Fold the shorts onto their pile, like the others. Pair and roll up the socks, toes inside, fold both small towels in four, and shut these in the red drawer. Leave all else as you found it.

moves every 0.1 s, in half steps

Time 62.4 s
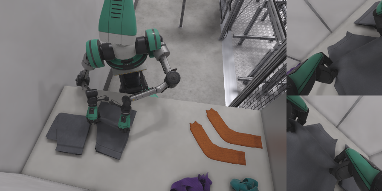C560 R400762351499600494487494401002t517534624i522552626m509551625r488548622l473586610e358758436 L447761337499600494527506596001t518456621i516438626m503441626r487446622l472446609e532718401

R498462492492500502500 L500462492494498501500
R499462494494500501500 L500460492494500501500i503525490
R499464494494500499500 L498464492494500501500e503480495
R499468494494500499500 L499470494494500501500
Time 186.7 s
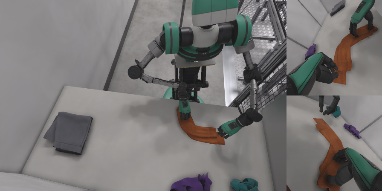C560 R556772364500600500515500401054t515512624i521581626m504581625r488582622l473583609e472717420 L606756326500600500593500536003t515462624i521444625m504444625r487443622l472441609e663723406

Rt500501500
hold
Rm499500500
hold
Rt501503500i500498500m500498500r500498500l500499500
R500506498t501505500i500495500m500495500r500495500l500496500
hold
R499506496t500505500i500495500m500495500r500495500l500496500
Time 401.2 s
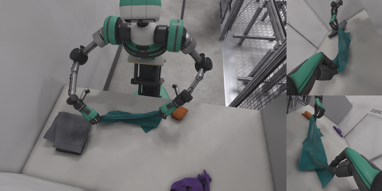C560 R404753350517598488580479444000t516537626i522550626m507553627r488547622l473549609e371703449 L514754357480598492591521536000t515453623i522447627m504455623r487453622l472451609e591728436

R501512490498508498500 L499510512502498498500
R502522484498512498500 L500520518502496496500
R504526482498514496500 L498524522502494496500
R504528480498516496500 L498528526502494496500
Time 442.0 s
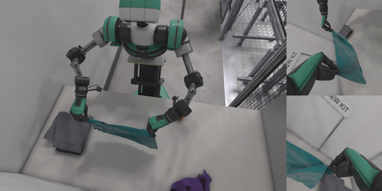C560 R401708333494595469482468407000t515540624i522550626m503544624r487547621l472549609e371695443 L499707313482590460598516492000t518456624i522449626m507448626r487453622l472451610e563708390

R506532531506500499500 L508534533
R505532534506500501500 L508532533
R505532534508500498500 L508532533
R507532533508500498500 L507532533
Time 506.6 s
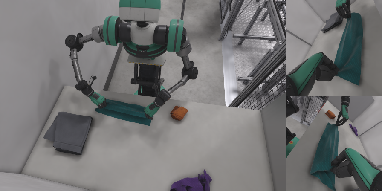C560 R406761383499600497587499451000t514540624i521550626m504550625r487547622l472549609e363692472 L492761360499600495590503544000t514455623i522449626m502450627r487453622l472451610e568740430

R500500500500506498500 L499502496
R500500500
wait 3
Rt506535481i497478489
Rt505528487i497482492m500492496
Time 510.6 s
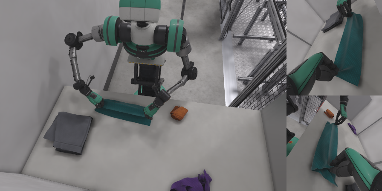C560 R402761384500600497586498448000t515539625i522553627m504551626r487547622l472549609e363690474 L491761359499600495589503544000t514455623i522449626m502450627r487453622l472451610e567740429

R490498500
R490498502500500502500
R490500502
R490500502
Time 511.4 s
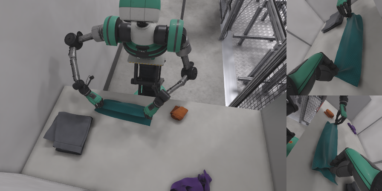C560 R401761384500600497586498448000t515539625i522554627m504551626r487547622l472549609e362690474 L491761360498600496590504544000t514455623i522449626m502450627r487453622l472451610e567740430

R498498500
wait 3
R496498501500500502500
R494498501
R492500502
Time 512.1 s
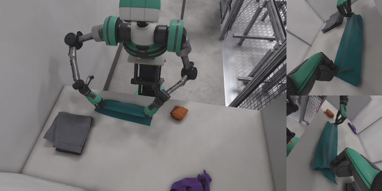C560 R401761384500600497586499448000t515539625i522555627m504551626r487547622l472549609e362690474 L491761360498600496590504544000t514455623i522449626m502450627r487453622l472451610e567740430

R490500502
R490500502
R490498502
R488498502
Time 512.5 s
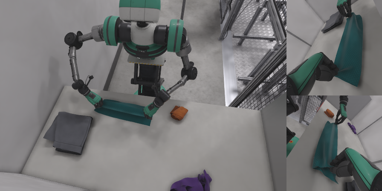C560 R400761385500600497586498448000t515539625i522555627m504551626r487547622l472549609e362690474 L491761360498600496590504544000t514455623i522449626m502450627r487453622l472451610e567740430

R488498502
R488500502
R502500500 L500500500500500500500
hold
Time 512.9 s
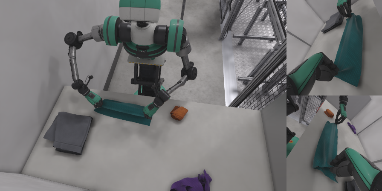C560 R399761385500600497586498448000t515539625i522556627m504551626r487547622l472549609e362689474 L490761360498600496590504544000t514455623i522449626m502450627r487453622l472451610e567740430

hold
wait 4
R497502496500502502500t501512495i498486495m501496497 L501502496
R498504492500504502500t503525489i497479492m501492496 L497504493502498498500
R498510488500506500500t505536480i496473487m501489493 L494506489502496498500
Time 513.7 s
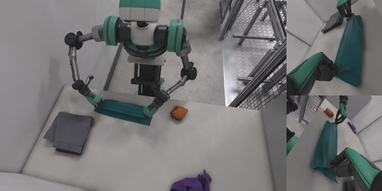C560 R400761384499600497585499447000t515541624i522554627m504551626r487547622l472549609e363690474 L490761359498600496590504544000t514455623i522449626m502450627r487453622l472451610e566740429

R497512486500508500500t505537478i496471486m501488493 L491508487502494498500
R498516488502510500500t505537479 L491512485502494498500
R496516489502510502500m502489494 L489514486502494498500
R496518491502508502500 L491516487502494498500
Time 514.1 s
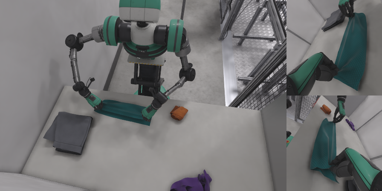C560 R399765382499600498581499442000t515543624i522553627m503550625r487547622l472549609e363693472 L487764357499600498588502548000t514455623i522449626m502450627r487453622l472451610e563741427

R496518491502508500500 L494516489502496500500
R495518493502508500500 L496516491500496502500
R495514495500508500500 L497514493500496502500
R497510496 L497512496
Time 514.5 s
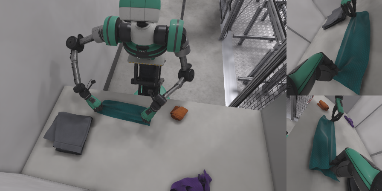C560 R398768380500600499578500438000t515543624i522553627m503550625r487547622l472549609e364695471 L486767355499600499587502550000t514455623i522449626m502450627r487453622l472451610e561741427

R498508498500504500500 L500508498500498500500
R498504500
hold
hold
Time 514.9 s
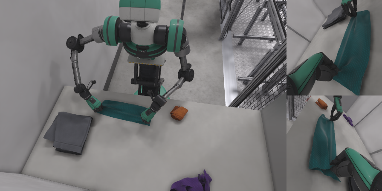C560 R398769380500600499577500436000t515543624i522553627m503550625r487547622l472549609e364695471 L486768354499600499586502551000t514455623i522449626m502450627r487453622l472451610e561741427

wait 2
R500502500 L500502500
R500504500
R500504500 L500504500
R498504500 L500504500
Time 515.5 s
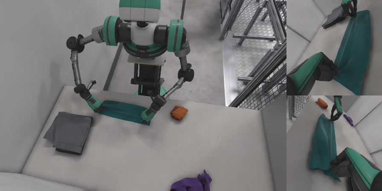C560 R398770380500600499577500436000t515543624i522553627m503550625r487547622l472549609e364695471 L486769354499600499586502551000t514455623i522449626m502450627r487453622l472451610e561741427

R498504500 L500504500
R500504500 L502504500
R500504500 L502504500
R500504502 L502504500
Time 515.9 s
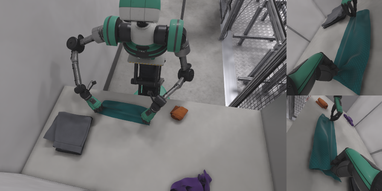C560 R398771380500600499577500436000t515543624i522553627m503550625r487547622l472549609e364696471 L486770354499600499586502551000t514455623i522449626m502450627r487453622l472451610e561741427

R500504500 L500504500
R498504500 L500504500
hold
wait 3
R500502500 L500502500
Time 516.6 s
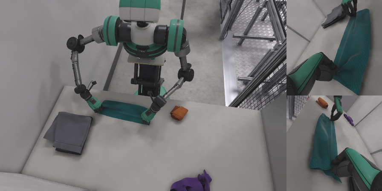C560 R398771380500600499577500436000t515543624i522553627m503550625r487547622l472549609e364696471 L486770354499600499586502551000t514455623i522449626m502450627r487453622l472451610e561742427

R500504500 L500504500
hold
hold
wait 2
R498504500 L502502500
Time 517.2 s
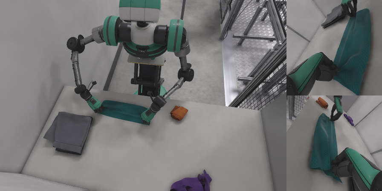C560 R398772380500600499577500436000t515543624i522553627m503550625r487547622l472549609e364696471 L486771354499600499586502551000t514455623i522449626m502450627r487453622l472451610e561742428

hold
L502504500
R500502500
hold
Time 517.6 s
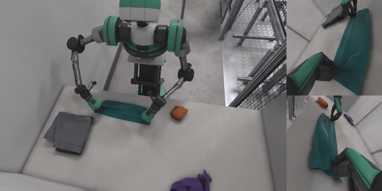C560 R398772380500600499577500436000t515543624i522553626m503550625r487547622l472549609e364696471 L486771354499600499586502551000t514455623i522449626m502450627r487453622l472451610e561742428

hold
hold
R498502500t505534481i496475488m501490495r500501500l500501500 Lt505467481i497522489m503513492r500499500l500499500
R496502503t502515492i498492496m500504499r499509501l496511503 L504502499t503484492i498509496m502501497r500491501l498492501
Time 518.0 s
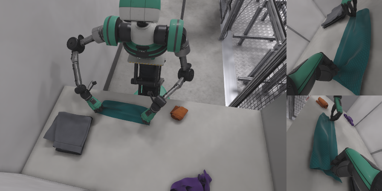C560 R398772380500600499577500436000t515543624i522553627m502550625r487548622l472549609e364696471 L486771354499600499586502551000t514455623i522448626m502450627r487452622l472450610e561742428

R494502503t500481502i499520502m500526502r499527502l497527503 L504502501t501510500i500487501m500482500r499482501l498479501
R493502505t499462501i500531499m501537501r498535500l502532501 L507502503t501527501i500477500m501479499r500474500l500473500
R493500505t500458501i499534498m501530500r500530498l502526498 L507500503t502530501i499479499m501477498r501482500l502480499
R497500505t500471498i499525496m502519498r502517498l501514497 L505500503t500521501i499483498m502482498r501491499
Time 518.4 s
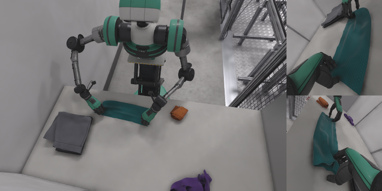C560 R397772381499600499577500436063t515507625i521586626m503585626r486584622l471584611e364696471 L487771355499600499586501551039t515480624i521427626m503426625r487427623l472423610e562742428

R496500503t500491499i499509498m502509498r502508499l501509497 L505500503t500507500i500491498m502488498r501495499l501497499
R496500503t500501500i500499500m500502499 L505498503i500498500m500498500
R495500505l502502499 L505498503t500499500m500503501
R495502505m499498501l501499501 L505502503t500494500i500500501m499499502r500501500l500501500
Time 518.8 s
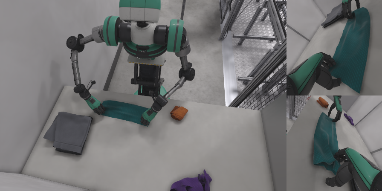C560 R396772382500600499577500436069t515504624i521589625m504589625r488589622l472590609e364695472 L488771356499600499586502551046t515483624i521423625m504422625r488423622l472422609e563742429

R495502505 L505504503t500487499i500503500m500499501r500501500
R494504503 L505504503t501482497i500507499m500501500
R495504505l500502500 L505506505r500502500l500502500
R495506505 L507506505t500495499m500503499r500503500l500503500
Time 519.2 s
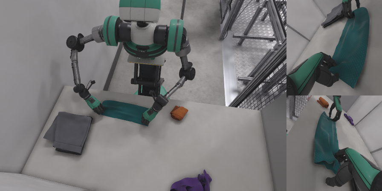C560 R395773382500600499577499436069t515505624i521588625m504590625r488589622l472590609e364695473 L489772356498600498586502551026t516466622i521429625m504421625r488425622l472424609e564742430

R493504505 L507504505t500502501i500501500r500504500l500504500
R493504505m501498500 L507504503t499505502i500499501m500502501
R493504505 Lm500501501r500502500
R495504505m501497500 L502504502t500503501r500502500l500501500
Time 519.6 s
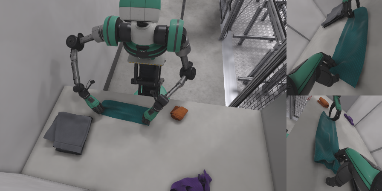C560 R394773383500600499577499436069t515505624i521588625m504590625r488589622l473589609e363694473 L490772357498600498586502551029t515470623i521428625m504423625r488429622l472427609e565742431

R495504505 Lm500502500l500502500
R495506505m500497500 Lt500502500
R495504505
R493504505 Lr500501500
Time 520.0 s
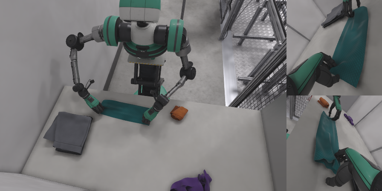C560 R393773384500600499577499436068t515505624i521588625m504589625r488589622l473589609e363694474 L490772357498600498586502551031t515472624i521428625m504423625r488430622l472429609e565742431

R493504505
R493504505502500502500
R493506505m499497501
Li500499500
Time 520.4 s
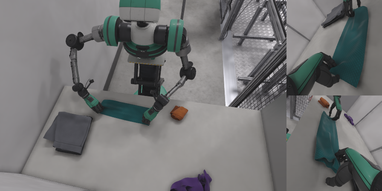C560 R392773385500600499577499436069t515505624i521588625m504590625r488589622l473589609e363693474 L490772357498600498586502551031t515472624i521428625m504423625r488431622l472429609e565742431

R496504503 Lt500501501
hold
Rm500495500
Rm500494500
L502504500
Rm500494500
hold
Rt500501500i500499500m500496500l500501500
R496500501t500506500i500495500m500499500r500494500l500497500 L500498500t500502500m500501500r500499500l500499500
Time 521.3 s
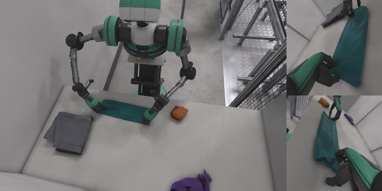C560 R392773385500600499577499437068t515505624i521588625m504590625r488589622l473589609e363693475 L490772357498600499586502551032t515472624i521428625m504423625r488431622l472429609e565742431

R496494501t500510500m500499500r500490500 L500490500t500507500i500497500m500500501r500495500l500496500
R498484500t500505500i500495500m500500501r500495500l500496500 L500478500t500511500i500495500m500498500r500491500l500492500
R500472500502500500500t500504500i500495500m500501500r500495500l500496500 L500466500t500510500i500495500r500492500l500492500
R500464500502498500500t500503500i500495500l500496500 L498460500502504500500
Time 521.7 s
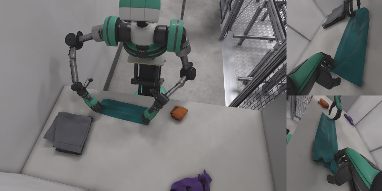C560 R391769385500600500577500436057t515513624i521581625m504590626r488580622l473583609e363691475 L490767357499600499586502551046t515483625i521423625m504422625r488422622l472420609e565741430

R500462502502492500500t500505500i500498500m500498500r500499500l500498500 L496460503502512500500
R498464502502488500500t501518497i500492499m500493499l500499500 L491460506502518500500
R494466501500484500500t499500500i500499500m500495500r500499500l500499500 L488462511502520500500
R490468502500484500500t500496500m500495500r500499500 L482466514502522498500
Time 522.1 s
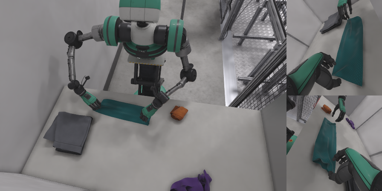C560 R391762385500600500583500444044t515521624i521577625m504584625r488579622l473581609e362689475 L488759359499600500592500539048t515484624i521422625m504422625r488422622l472420609e565739425

R486470503500484500500m500495500 L479470516500520498500
R486474503500484500500m500495500 L477474517500518500500
R489478504500486500500m500496500 L479478516502516500500
R491484504502490500500 L482484514502514500500
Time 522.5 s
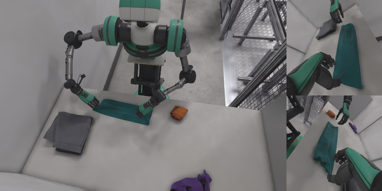C560 R388757386500600500588501453048t515516624i521578625m504579625r488579622l473581609e362688475 L484754362501600500596499527048t515484624i521422625m504422625r488422622l472420609e563738420

R492488502502492500500 L488490511500510500500
R496492501 L493496507
L496498503
hold
R500500500
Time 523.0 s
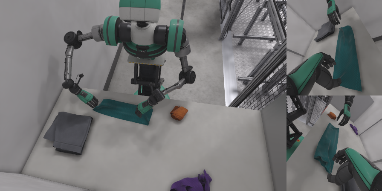C560 R387755386500600501589501455048t515516624i521578625m504578625r488579622l473581609e362688474 L482753363500600500597500524048t515484624i521422625m504422625r488422622l472420609e562738419

hold
R496498501 L494500503500504500500t500503500i500497500m500497500r500497500l500497500
R493496503 L483500507500508500500
R487492507500504500500 L467500510500512502500
R483490507498506500500 L452500515500516502500
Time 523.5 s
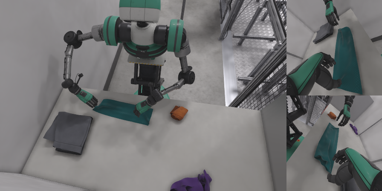C560 R386755387500600501589501454048t515516624i521578625m504578625r488579622l473581609e362687475 L479753364500600500598500519053t515487625i521419625m504419625r488419622l472417609e560738418

R480486510498506500500 L445500519500520502500r500499500
R480486510500506500500 L443500521500522500500
R480486510500506500500 L445502519500522502500
R482486512500506500500 L445502519500522502500
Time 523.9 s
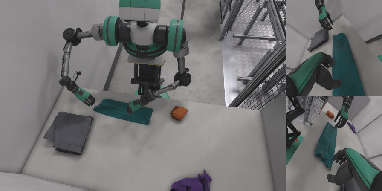C560 R382752389500600500587500451048t515516624i521578625m504578625r488579622l473581609e361683478 L469753368500600500600500506053t515487624i521419625m504419625r488418622l472417609e552737414

R484484511500506498500 L445504519500522502500
R486484511500508500500 L445504519498522502500
R486484511500512500500 L445506519498522502500e471486477
R486484513500512500500 L445508519500522502500e478478470
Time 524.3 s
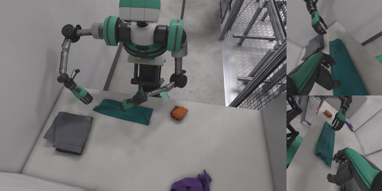C560 R378749391500600500584500445048t515516624i521578625m504578625r488579622l473581609e361678481 L456754373499600500599501488053t515487624i521419625m504419625r488418622l472417609e545735411

R488484513500512500500 L446512517500518502500e480476469
R490486512500512500500 L448520516500514502500e479480476
R492486512500512500500 L452528515500512502500e482484479
R492486512500510500500 L458534514500512502500e479488486
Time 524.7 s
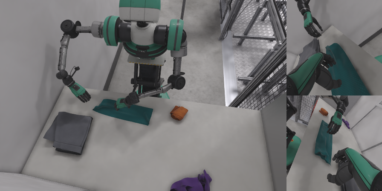C560 R376746394500600500579500439048t515516624i521578625m504578625r488579622l473581609e362672485 L446758376499600501597502478053t515487624i521419625m504419625r488418622l472417609e540730405

R494486509500510500500 L469538510500510502500
R496486509500510500500 L481540508500508502500
R498488509500510500500 L493538503
R497492507 L498528500
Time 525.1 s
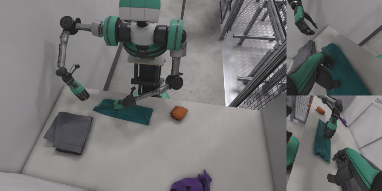C560 R375743396499600500574500433048t515516624i521578625m504578625r488579622l473581609e363667488 L440767378498600502596502471053t515487624i521419625m504419625r488418622l472417609e537730405

R500496502500504498500 L500516500
R500498500
R500498500500500500500
hold
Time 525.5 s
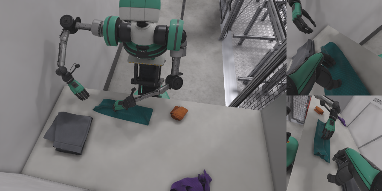C560 R375742396500600500573500432048t515516624i521578625m504578625r488579622l473581609e363666488 L440769378498600501596503471053t515487624i521419625m504419625r488418622l472417609e537731406

hold
R500500500 L502502500500502500500
L500506500
L500508500
L500508502
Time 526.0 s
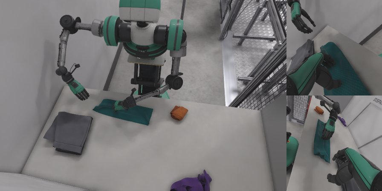C560 R375742396500600500573500432048t515516624i521578625m504578625r488579622l473581609e363667488 L440770378498600501595503470053t515487624i521419625m504419625r488418622l472417609e536731406

L500508502
L500508500
L500506500
L500508500
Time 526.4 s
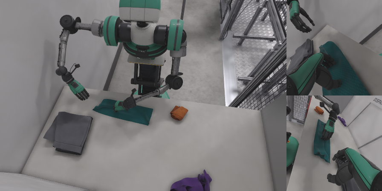C560 R375742396500600500573500432048t515516624i521578625m504578625r488579622l473581609e363667488 L440771378498600501595503470053t515487624i521419625m504419625r488418622l472417609e536731406

L500508500
L500510500
hold
L502510500
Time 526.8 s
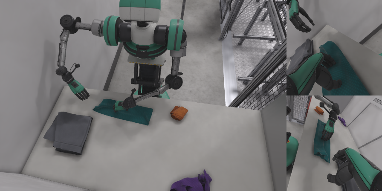C560 R375742396500600499573500432048t515516624i521578625m504578625r488579622l473581609e363667488 L440772378498600501595502470054t515488624i521419625m504419625r488418622l472417609e536731406

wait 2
Li500499500m500500501
L502508500500500500500
L502508500500500498500
Lm499500500
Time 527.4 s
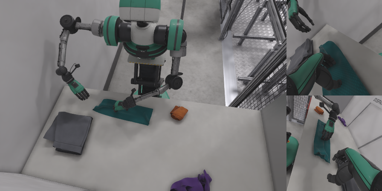C560 R375742396500600499573500432048t515516624i521578625m504578625r488579622l473581609e363667488 L440772378499600500595501470054t515488624i521419625m504419625r488418622l472417609e536731406

hold
L502508500
Lt500499500m500499501
hold
Li501499500
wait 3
Lt500495500i500505500m500505500r500505500l501504500
hold
Li500505500m500505500r500505500l500504500
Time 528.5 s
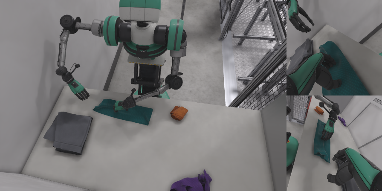C560 R375742396500600499573500432048t515516624i521578625m504578625r488579622l473581609e363667488 L440772378499600500595501470050t515487624i521422625m504422625r488422622l473420609e536731406

Lt500495500i500505500m500505500r500505500l500504500
Li500505500m500505500r500505500l500504500
Lt500495500i500505500m500505500r500505500l500504500
Lt500495500i500505500m500505500r500505500l500504500
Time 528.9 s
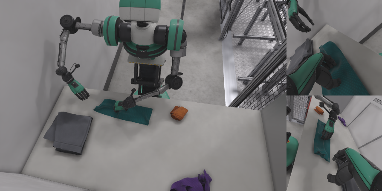C560 R375742396500600499573500432048t515516624i521578625m504578625r488579622l473581609e363667488 L440772378499600500595501470042t514484624i521427625m504427625r488428622l473425609e536731406

Lt501495500i500505500m500505500r500505500l500504500
Lt501495500i500505500m500504500r500505500l500504500
Lt501494500i500505500m500505500r500505500l500504500
Lt501494500i500505500m500504500r500505500l500505500
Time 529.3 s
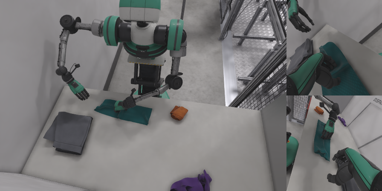C560 R375742396500600499573500432048t515516624i521578625m504578625r488579622l473581609e363667488 L440772378499600500595501470034t515481625i521431625m504432625r488433622l472429609e536731406

Lt500494500i500505500m500504500r500505500l500505500
Lt500494500i500505500m500504500r500505500l500506500
Lt500493500i500505500m500504500r500505500l500506500
L502508500t501493500i500505500m500504500r500505500l500506500
